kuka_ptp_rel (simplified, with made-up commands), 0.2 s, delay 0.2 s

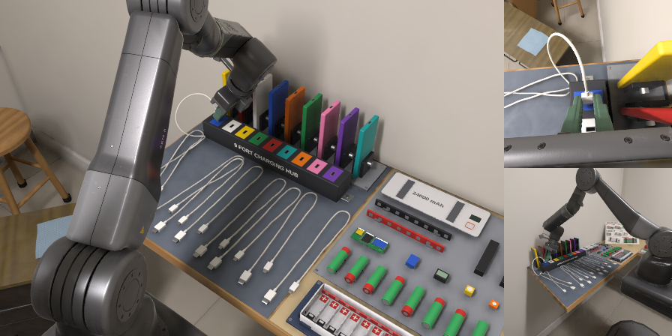R joints -20 59 61 37 54 -90, 653 279 78, 1 52 -85, 100 -1 1, 15. Torso joints 528. Base. Camera -119 -424 836, 58 46 -67, 60 -80 -2

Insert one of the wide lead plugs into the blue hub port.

PTP_REL {A1 -0.04, A2 -0.74, A3 0.06, A4 -0.30, A5 0.52, A6 0.52}
GRIP(0.4)
